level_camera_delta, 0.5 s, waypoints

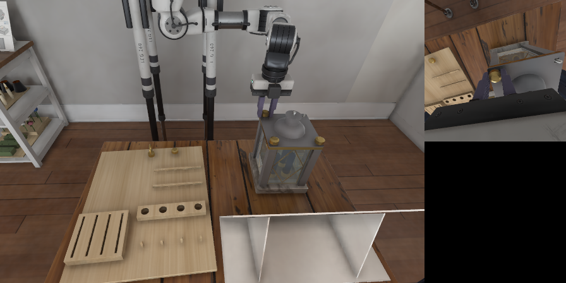R 180 421 608, 0 100 0, 100 0 3, 25. Base. Camera 646, 2 67 74, 100 -3 0

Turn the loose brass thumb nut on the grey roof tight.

R501500501500499500515 B500500500
